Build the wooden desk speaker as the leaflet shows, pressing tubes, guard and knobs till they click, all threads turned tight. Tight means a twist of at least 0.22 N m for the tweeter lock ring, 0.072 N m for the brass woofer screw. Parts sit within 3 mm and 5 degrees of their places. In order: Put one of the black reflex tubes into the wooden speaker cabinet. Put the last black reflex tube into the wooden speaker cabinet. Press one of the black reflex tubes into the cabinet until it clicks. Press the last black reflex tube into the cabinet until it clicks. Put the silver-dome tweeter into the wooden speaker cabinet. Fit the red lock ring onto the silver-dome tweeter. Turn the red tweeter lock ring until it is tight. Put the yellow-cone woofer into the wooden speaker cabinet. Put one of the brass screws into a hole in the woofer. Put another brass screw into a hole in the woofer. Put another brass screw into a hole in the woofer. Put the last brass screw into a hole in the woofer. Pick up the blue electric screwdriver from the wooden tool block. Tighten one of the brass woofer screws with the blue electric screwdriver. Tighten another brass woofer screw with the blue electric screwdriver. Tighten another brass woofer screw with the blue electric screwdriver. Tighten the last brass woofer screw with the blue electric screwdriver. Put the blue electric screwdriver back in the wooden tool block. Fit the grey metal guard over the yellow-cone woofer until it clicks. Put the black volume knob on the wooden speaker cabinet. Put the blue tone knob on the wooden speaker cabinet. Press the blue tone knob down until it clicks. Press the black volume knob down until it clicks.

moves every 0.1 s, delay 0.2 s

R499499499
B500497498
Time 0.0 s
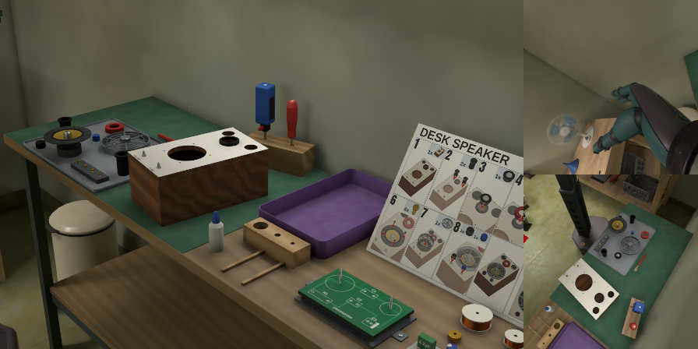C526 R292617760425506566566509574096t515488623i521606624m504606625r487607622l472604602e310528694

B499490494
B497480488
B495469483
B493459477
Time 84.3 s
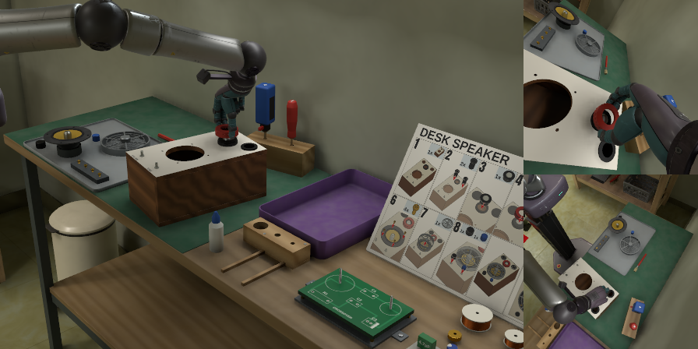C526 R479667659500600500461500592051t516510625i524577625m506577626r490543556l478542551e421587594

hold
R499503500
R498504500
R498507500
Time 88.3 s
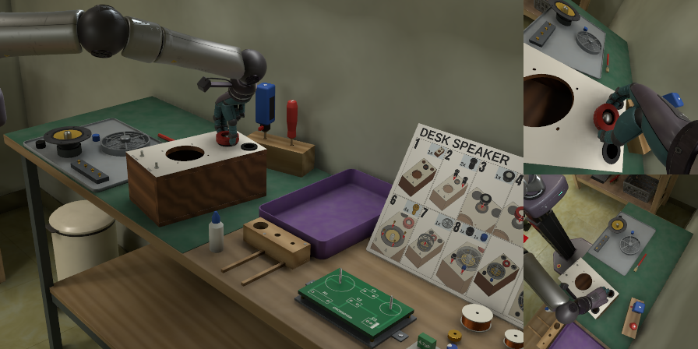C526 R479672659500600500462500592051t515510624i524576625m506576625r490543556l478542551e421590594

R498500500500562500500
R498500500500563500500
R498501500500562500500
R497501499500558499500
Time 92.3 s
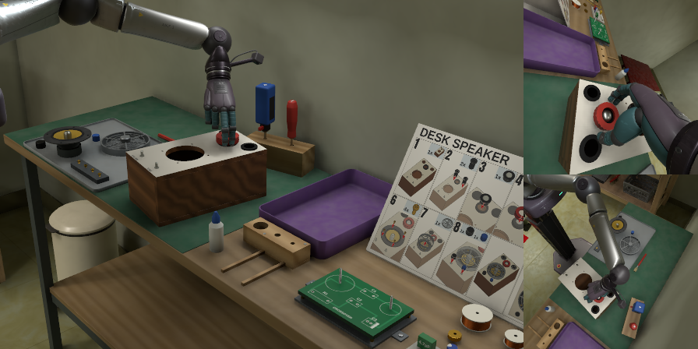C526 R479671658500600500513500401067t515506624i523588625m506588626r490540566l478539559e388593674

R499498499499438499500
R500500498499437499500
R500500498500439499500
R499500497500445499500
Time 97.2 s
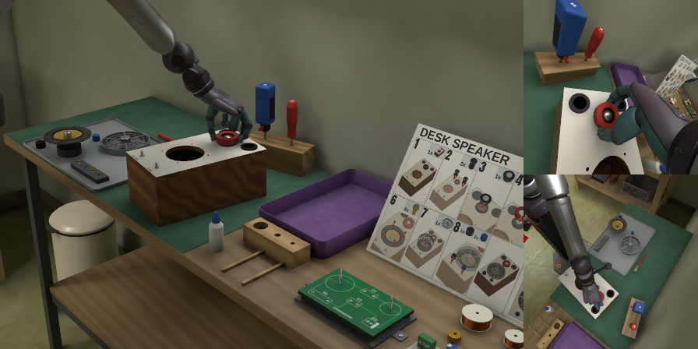C526 R479672658499600501600501497051t518513624i524579625m506578625r490542556l478542551e393554653

R498498502498560500500
R498499502499562500500t498515498m500493499
R498499501499562500500
R498499501500562500500
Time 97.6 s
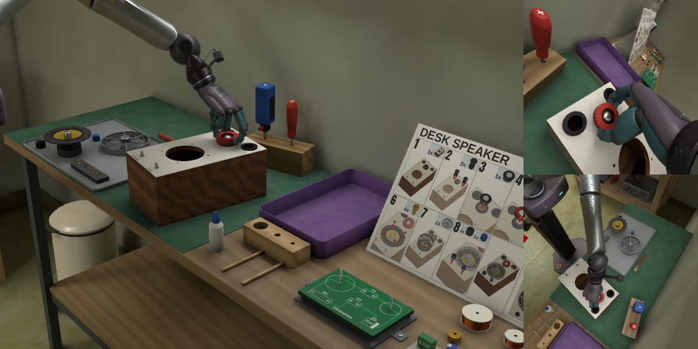C526 R479672657500600501584501446051t517512625i524578625m506577625r490543556l478542551e378578679

R498499500499548501500
R498499500500527501500
hold
hold
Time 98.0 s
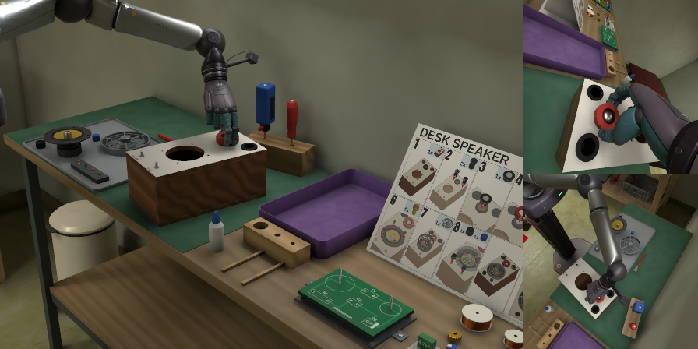C526 R479672658501600500525500403051t514512624i524578625m507578626r490543556l478542551e386594676

hold
hold
Rt502514499m499491498
hold
hold
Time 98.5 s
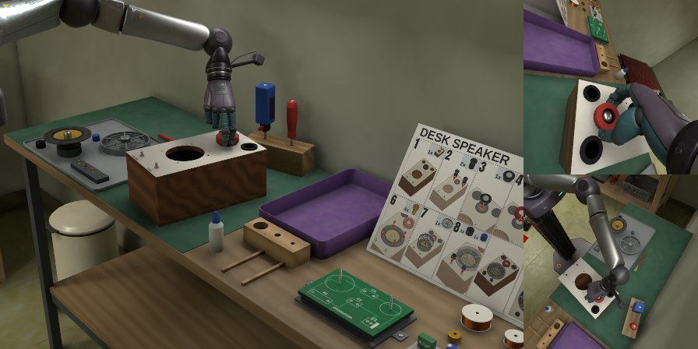C526 R479672658500600499510499400051t515512624i524578625m507578626r490543556l478542551e389595674

Rt501510499i499494499m500495499
Rt500502500i500499500m500499500
Rt499498500i500502500m500502500
Rt499496500i500503500m500504500
Rt499493500i500507500m500508500r500500501l500499501
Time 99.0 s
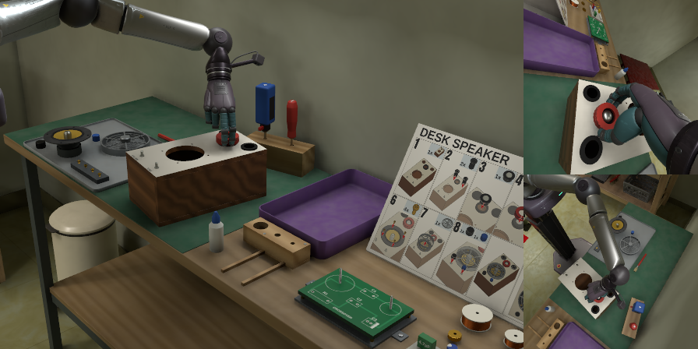C526 R479672658500600500510500401052t516512625i524579625m506578626r490543556l478542551e389595674

Ri499509500m500509500r500500503l500498504
Rt500497500i499507500m500506500r500499504l501497504
Ri500502500r500498507l500499504
Rt500501500i500499500r500499504l500500502
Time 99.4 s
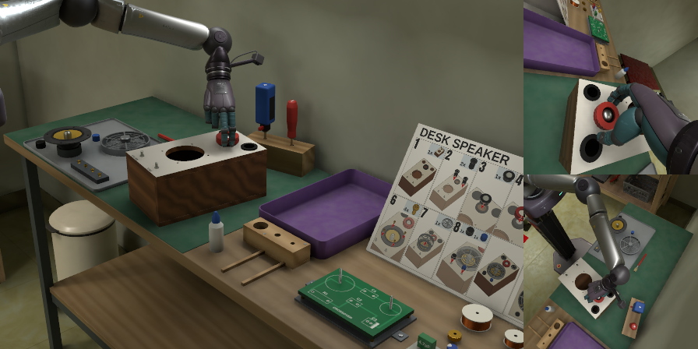C526 R479672658500600500510500401068t515505625i524588626m506588626r490542558l478541553e389595674

R499496499r500501503l500500502
R499494499500494500500m500499500r500500502
R500495499500475500500l501500502
R500497499500456500500e465478522
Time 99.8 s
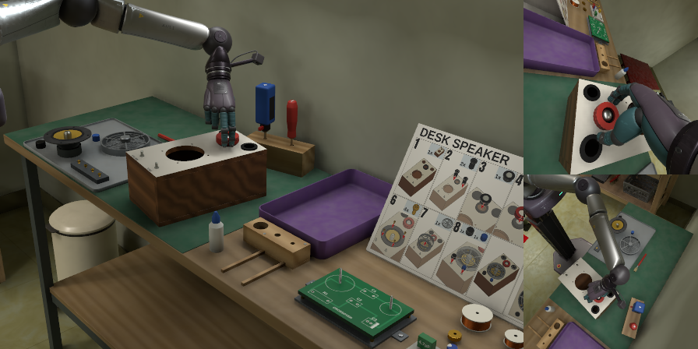C526 R479671658500600500511500401068t515506625i524588626m506588626r490542563l478540556e389595674

R499498499500443499500r500500502l500500502
R499498498500438499500r500500502
R499499497500437499500r500499501
R499500497499439499500l501500501
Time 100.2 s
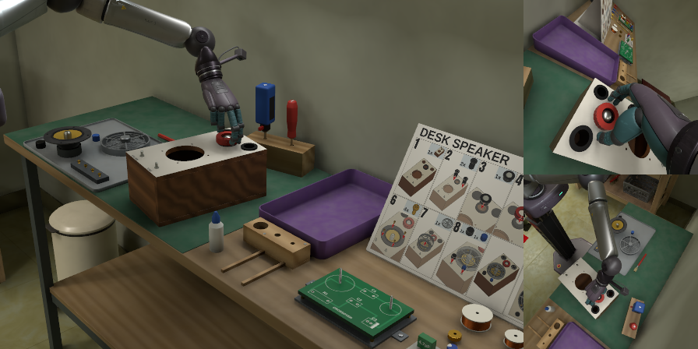C526 R479670658499600501550501414067t515506625i524588626m506588626r490541565l479540558e379588680

R499500497499444499500
R499500499500449499500
R500498500501453499500
R500497501501456499500
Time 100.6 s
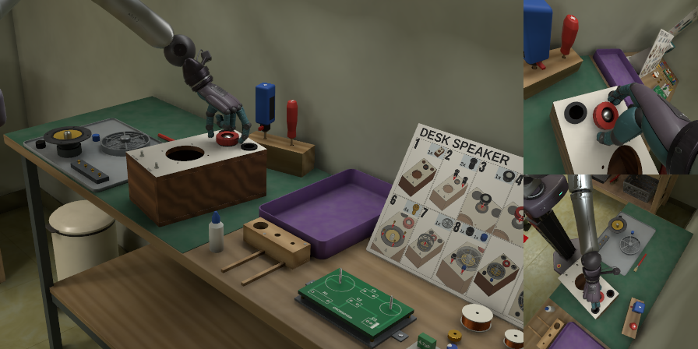C526 R479671658498600499597501477067t515506625i524588626m506588626r490540566l479540559e383564671

R501495501501457499500
R501496501501456499500
R502496501502455499500
R501496500502453500500e530532387
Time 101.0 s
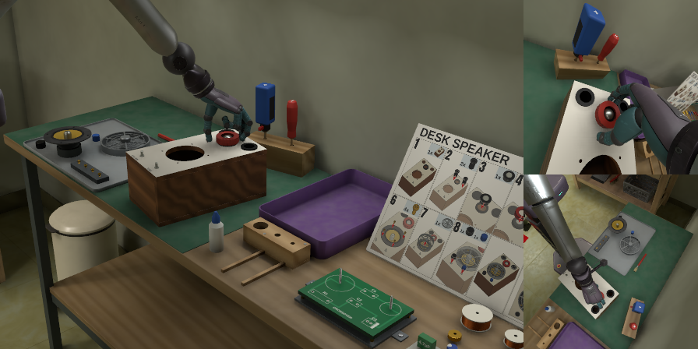C526 R478672658499600498595502530067t515506625i524588626m506588626r490540566l479540559e401549636

R502496499502448500500e524550396
R502497499502443500500e519564414
R502498498502439499500
R501499497502438500500
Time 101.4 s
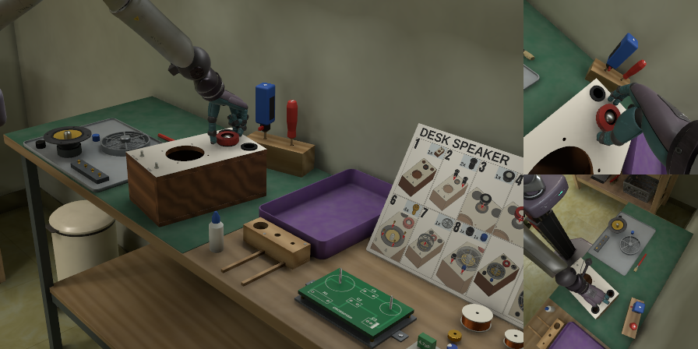C526 R478671659499600498562502579067t515506625i524588626m506588626r490540566l479540559e412557599

R500500497501437500500
R499501497501440501500
R498501498501457501500
R497500498501477501500
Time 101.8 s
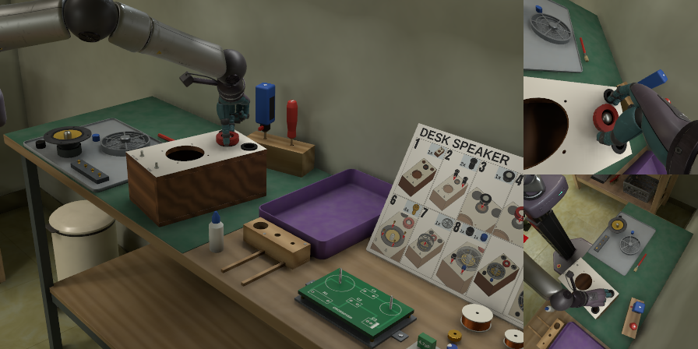C526 R479671659501600499491501600067t515506625i524588626m506588626r490540566l479540559e418580586

hold
hold
hold
Rt500503500i500496500m500495500
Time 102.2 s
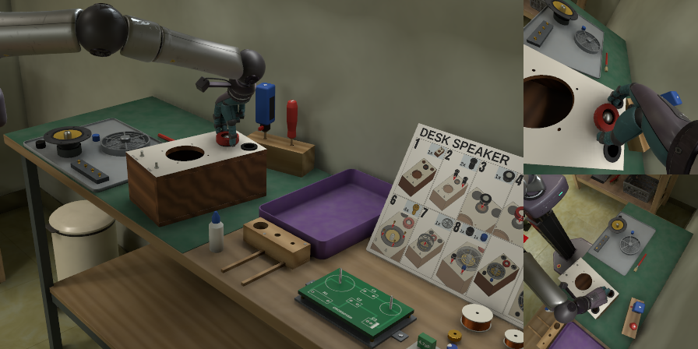C526 R479671658500600500463500593067t515506625i524588626m506588626r490540566l479540559e421589593

Rt500504500
Ri500496500m500495500
Rt500504500i500496500m500494500
Ri500496500m500494500
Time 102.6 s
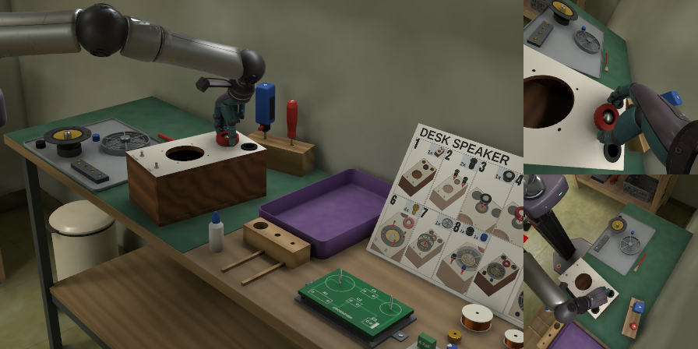C526 R479671658500600500463500593062t515508625i524585626m506584626r490540566l479540559e421589593

Rt500504500i500495500m500494500
Rt500498500i500495500m500499500
Ri500495500m500499499
Ri500495500
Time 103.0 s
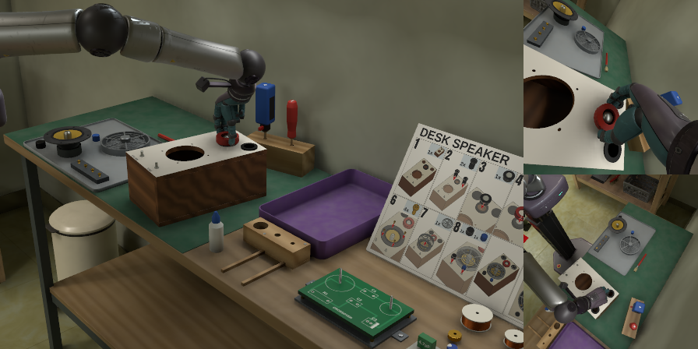C526 R479671658500600500463500593055t515510625i524581626m506579626r490540566l479540559e421589593

Rt500505500i500498500m500496499
Rt500511499i499496499m500493499r500500498l500500498
Rt501516498i499494498m500492498r500500497
R499499499500502500500t501515499i499493499m500492498l500500497
R500499500500519500500t501515499i500491499m500490498r500500497
R500499500500540500500r500500497l501501498
R499499499500556500500i499492499m500491498r500500497l501501498
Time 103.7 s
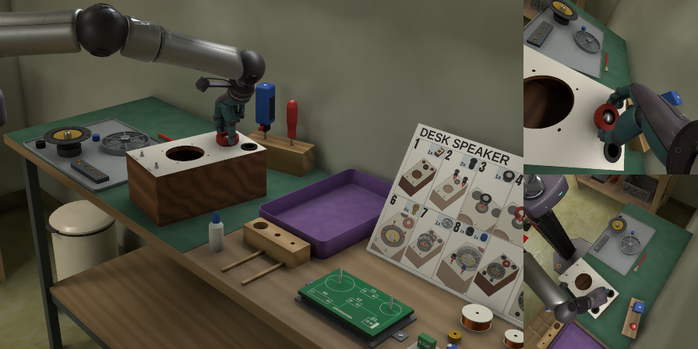C526 R479671658500600500464500593052t515511624i524577625m506578625r490540563l479540557e421589593

R499499498500561499500t500516498r500500497l500501498
R498500499500562500500
R498501499500562500500r500501497l500500498
R498501498500559500500
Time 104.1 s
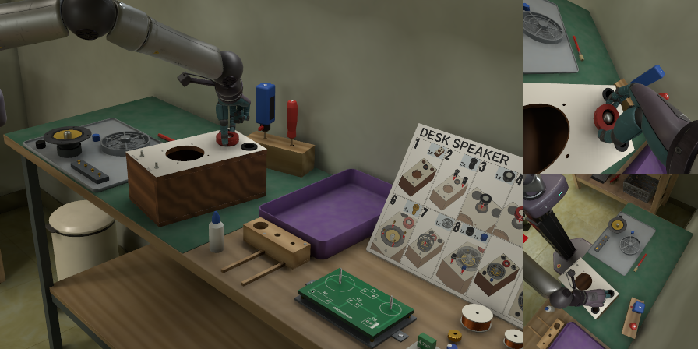C526 R479671659499600500509500600051t515510625i524577625m506577625r490540561l479540555e417576584

R497501498499554499500t502515499l500501498
R497500497499550499500
R497500497499546500500t503514499m500489498r499501499l500501498
R498500497499544500500
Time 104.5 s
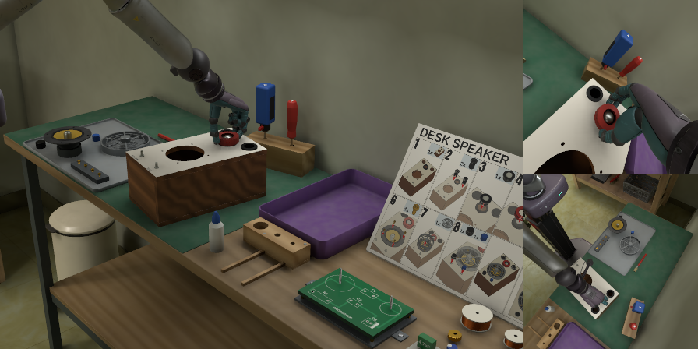C526 R479672659499600500573500568051t514511624i524577625m506578625r491541558l479541553e411555605

R498500497499543500500
R497500498499544500500t500513499i499490499r500502499e446534616
R497499499499545500500e444551605
R497499499499549501500
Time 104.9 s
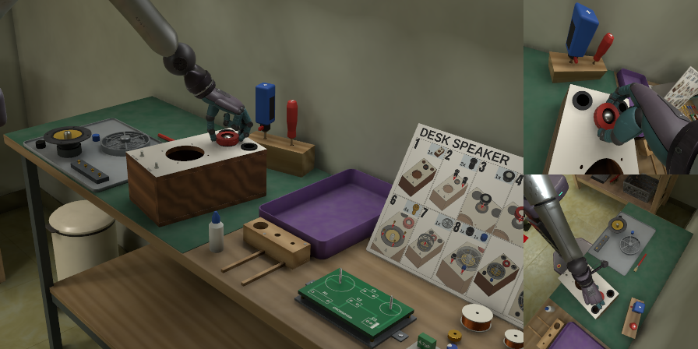C526 R480672658500600501599500512051t517512624i524578625m507578625r490541556l478542551e398551643

R498499500498555501500
R497499501498560500500e473580547
R497499502498562500500t497515499m499491498
R497500501499563500500
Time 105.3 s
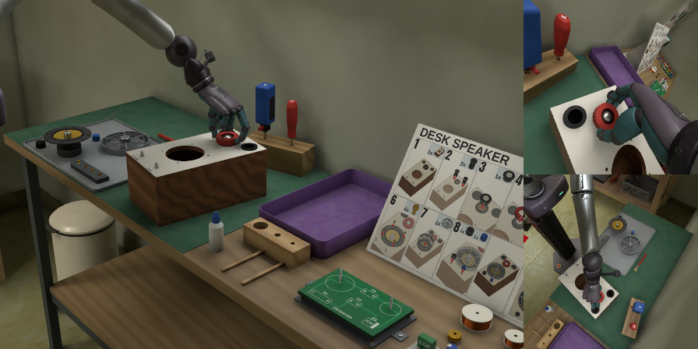C526 R480672658499600502589501455051t518511625i524577625m507577625r490543556l478542550e381570675

R497500501499563501500
R497500500499550501500
R497500500499529501500
hold
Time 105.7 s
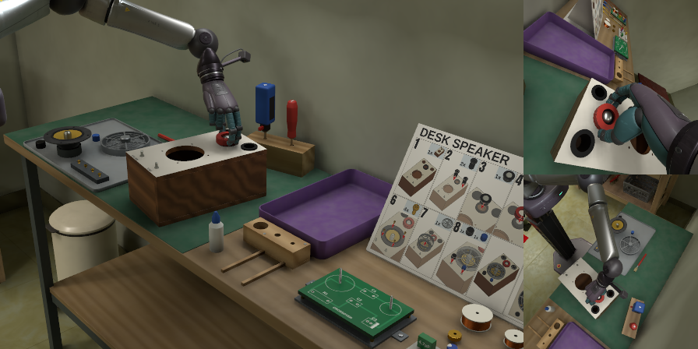C526 R479671658500600501533500406051t515511625i524577626m506578626r490543556l478542550e383590677

hold
hold
hold
hold
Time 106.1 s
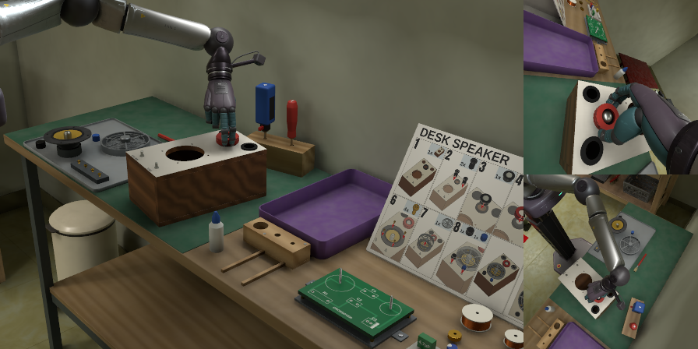C526 R479671658500600499508499400051t515511625i524577626m506577626r490543556l478542550e390594673

Rt500510499i499494499m500493498
Rt500503500i500498500m500498500
Rt500499500i500501500m500501500
Rt500496500i500503500m500503500
Rt499495500i500506500m500506500
Rt499493500i499510500m500510500r500499502l500499501
Rt500497500r500498506l501498505
Ri499504499m500504499r500498504l500498504
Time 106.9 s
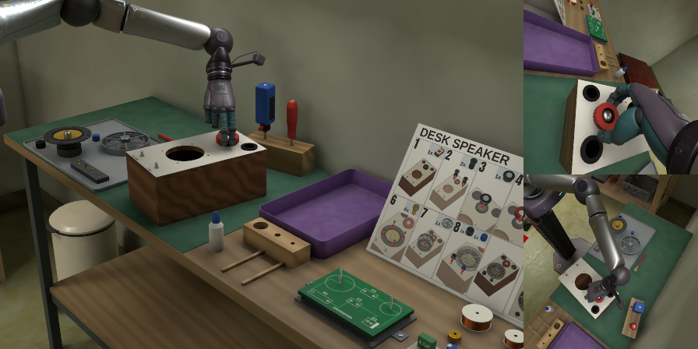C526 R479672658500600499508499400059t515508625i525582626m507581626r490543556l478542550e390594673

R499498499t500501499m500500499r500499507l501498506
R499496499i500499500r500499505l500499504
R499494499501495499500t500501500l500500504e494499506
R500495499501477499500r500500502l500500502
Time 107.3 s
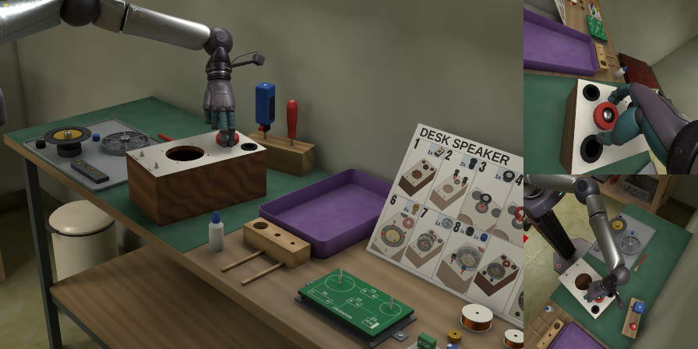C526 R479672658500600499508500400069t515505625i524589625m507589625r490541561l478539555e389594673

R500497499500457500500
R499498499500443500500r500500501
R499498499499438499500
R499499498500437499500
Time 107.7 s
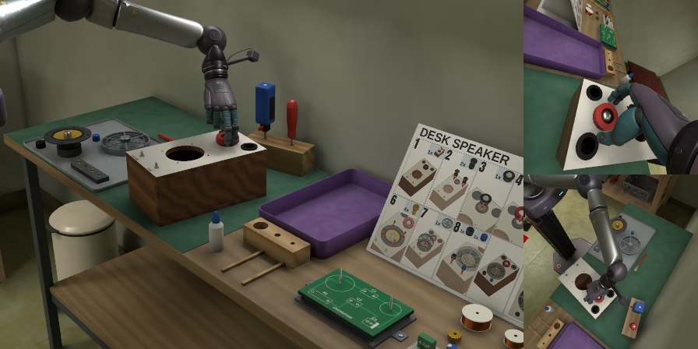C526 R479670658500600501531501405067t515506625i524588625m507588625r490540565l478539559e383591678

R499500497499439499500
R499501497500444499500
R500500499500449499500
R500499500500453499500
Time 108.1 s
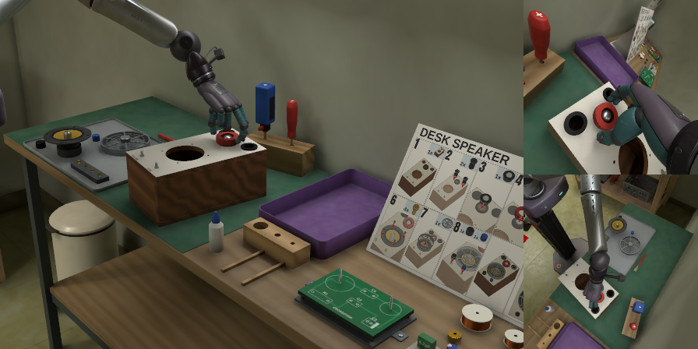C526 R479671658499600500587501451067t515506625i524588626m507588625r490540566l478539559e379572676

R500497501501455499500
R500496501501457499500
R501495501502457499500
R502496501502456499500
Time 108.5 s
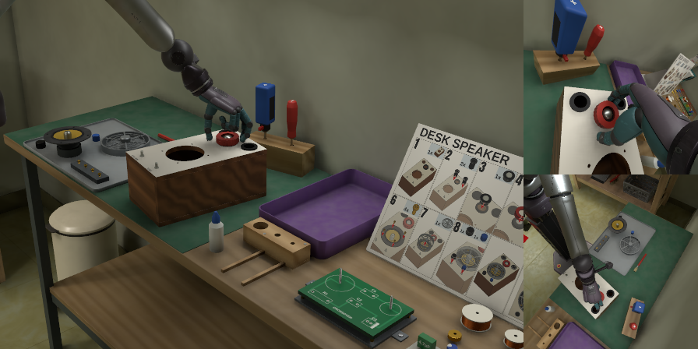C526 R478672658499600499600502508067t515506625i524588626m507588625r490540566l478539559e396551648

R502497501502454500500
R502497500502450500500e525546394
R502497499501444500500
R502497498502440499500
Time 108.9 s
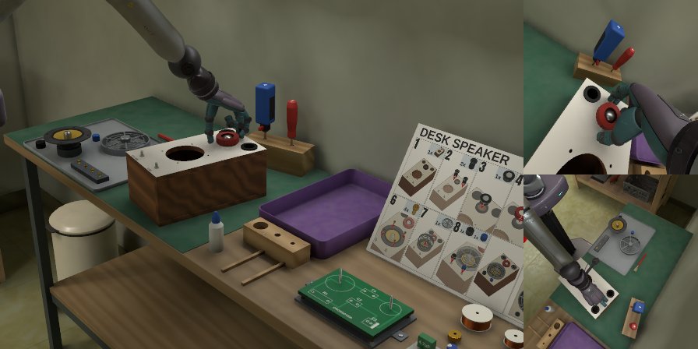C526 R478672659499600499581502558067t515506625i524588626m507588625r490540566l478539559e410552609

R501498498502438500500
R501500497502438500500
R499501498501438501500
R498501498501453501500
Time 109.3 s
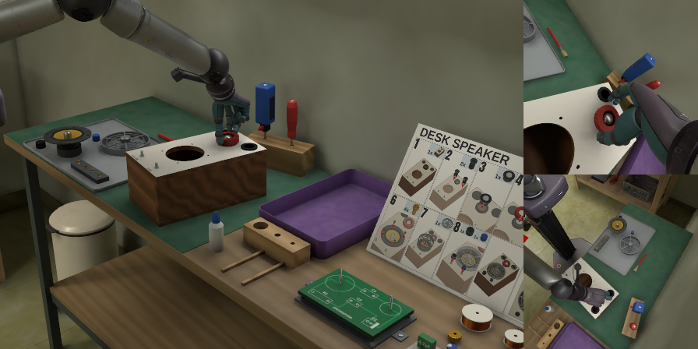C526 R479671659500600499525501597067t515506625i524588626m507588625r490540566l478539559e416574585

R497500498501473501500
hold
R498499498
hold
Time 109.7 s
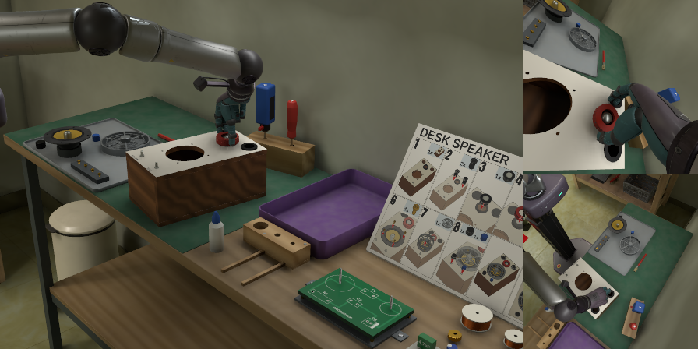C526 R479671659500600500468500595067t515506625i524588626m507588625r490540566l478539559e421589592

hold
hold
Rt500504500i500496500m500495500
hold
